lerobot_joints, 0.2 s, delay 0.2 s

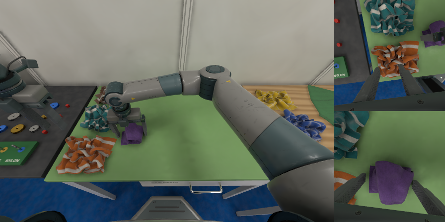R joints 84 -7 -95 93 -96 86 -84, 464 179 824, 0 0 -100, 8 -100 0, 126. L joints 111 80 -93 134 104 -100 55, 390 409 998, 1 1 -100, 1 -100 -1, 50. Torso joints 644. Base. Head 0 48. Camera 133 3 1367, 67 0 -75, 0 -100 0
{"right_j1.pos": 84.4, "right_j2.pos": -6.5, "right_j3.pos": -95.5, "right_j4.pos": 93.3, "right_j5.pos": -95.9, "right_j6.pos": 85.6, "right_j7.pos": -84.2, "right_grip.pos": 99, "left_j1.pos": 110.6, "left_j2.pos": 80.3, "left_j3.pos": -93.2, "left_j4.pos": 134.0, "left_j5.pos": 103.7, "left_j6.pos": -99.9, "left_j7.pos": 55.4, "left_grip.pos": 39, "t1.pos": 643.6, "forward.pos": 0.0, "left.pos": 0.0, "turn_left.pos": 0.0, "pan.pos": 0.1, "tilt.pos": 48.0}

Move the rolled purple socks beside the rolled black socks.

{"right_j1.pos": 83.6, "right_j2.pos": -6.7, "right_j3.pos": -96.2, "right_j4.pos": 92.9, "right_j5.pos": -96.7, "right_j6.pos": 84.9, "right_j7.pos": -84.3, "right_grip.pos": 99, "left_j1.pos": 110.6, "left_j2.pos": 80.3, "left_j3.pos": -93.2, "left_j4.pos": 134.0, "left_j5.pos": 103.7, "left_j6.pos": -99.9, "left_j7.pos": 55.4, "left_grip.pos": 39, "t1.pos": 643.6, "forward.pos": 0.0, "left.pos": 0.2, "turn_left.pos": 0.0, "pan.pos": 0.1, "tilt.pos": 48.0}
